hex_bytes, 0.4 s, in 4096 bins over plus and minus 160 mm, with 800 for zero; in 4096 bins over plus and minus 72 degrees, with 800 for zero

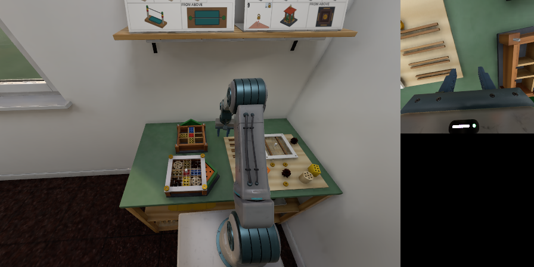R 148 661 630, 1 100 1, -100 1 5, 47. Base. Camera 771, 0 72 70, 100 0 0

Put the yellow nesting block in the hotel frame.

9D02EF7D27FB7FB85391C800800800
